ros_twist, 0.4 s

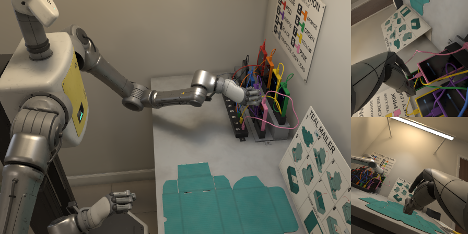R 276 -238 99, 84 31 -44, 47 -2 88, 9, tips 17 33 122, 18 68 124, 7 47 81, -11 44 71. L 781 136 207, 93 30 -21, -31 95 0, 7, tips 17 -34 122, 18 -68 124, 7 -47 80, -11 -44 71. Base. Camera 398 -912 1025, 4 76 -65, 100 -8 -4

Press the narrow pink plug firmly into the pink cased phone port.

right_twist: {linear: {x: 0.000, y: 0.000, z: 0.000}, angular: {x: 0.00, y: 0.00, z: 0.00}}
right_gripper: {position: 0.009}
right_thumb: {thumb_x: 0.000, thumb_y: 0.000, thumb_z: 0.000}
right_index: {index_x: 0.000, index_y: 0.000, index_z: 0.000}
right_middle: {middle_x: 0.000, middle_y: 0.000, middle_z: 0.000}
right_ring: {ring_x: 0.000, ring_y: 0.000, ring_z: 0.000}
left_twist: {linear: {x: 0.011, y: -0.021, z: 0.001}, angular: {x: 0.00, y: 0.00, z: 0.00}}
left_gripper: {position: 0.006}
left_thumb: {thumb_x: 0.000, thumb_y: 0.000, thumb_z: 0.000}
left_index: {index_x: 0.000, index_y: 0.000, index_z: 0.000}
left_middle: {middle_x: 0.000, middle_y: 0.000, middle_z: 0.000}
left_ring: {ring_x: 0.000, ring_y: 0.000, ring_z: 0.000}
cmd_vel: {linear: {x: 0.000, y: 0.000}, angular: {z: 0.000}}
